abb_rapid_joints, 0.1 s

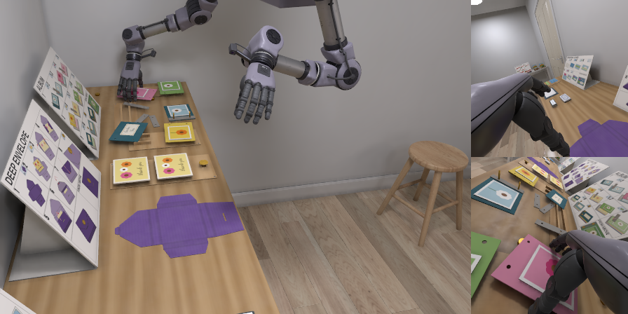R joints 9 39 56 76 -71 -90, 375 -514 17, -6 -3 -100, 53 85 -5, 96, tips 15 -18 120, 26 110 122, 5 110 123, -16 110 120, -42 114 95. L joints -27 6 138 -43 -74 78, 329 401 300, 45 18 -87, -30 -89 -34, 96, tips 15 12 123, 26 -105 124, 5 -106 125, -16 -106 122, -40 -102 103. Torso joints 683. Base. Camera 777 1281 752, -38 -77 -50, -90 43 3
T_ROB_R: MoveAbsJ [8.8,38.9,56.4,76.4,-71.3,-90.1], vmax, fine, tool0;
T_ROB_R: g_MoveTo 96.0;
T_ROB_R: Set_thumb [15.0,-18.4,119.8];
T_ROB_R: Set_index [26.4,110.0,121.8];
T_ROB_R: Set_middle [5.0,110.4,123.2];
T_ROB_R: Set_ring [-16.5,110.1,120.0];
T_ROB_R: Set_little [-42.3,113.6,94.7];
T_ROB_L: MoveAbsJ [-27.1,5.7,137.6,-43.2,-73.5,77.9], vmax, fine, tool0;
T_ROB_L: g_MoveTo 96.0;
T_ROB_L: Set_thumb [15.0,12.0,123.1];
T_ROB_L: Set_index [25.9,-105.4,124.4];
T_ROB_L: Set_middle [5.0,-106.2,125.3];
T_ROB_L: Set_ring [-16.1,-106.4,121.7];
T_ROB_L: Set_little [-39.7,-102.0,103.2];
Set_torso [683.2];
Set_base [0.0,0.0,0.0];

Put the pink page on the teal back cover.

T_ROB_R: MoveAbsJ [9.8,38.9,54.2,77.6,-71.9,-91.9], vmax, fine, tool0;
T_ROB_R: Set_thumb [15.1,-15.5,120.7];
T_ROB_R: Set_index [26.9,109.8,122.2];
T_ROB_R: Set_middle [5.0,110.2,123.2];
T_ROB_R: Set_ring [-16.8,109.4,120.4];
T_ROB_R: Set_little [-42.5,114.2,93.6];
Set_base [0.0,0.1,0.0];
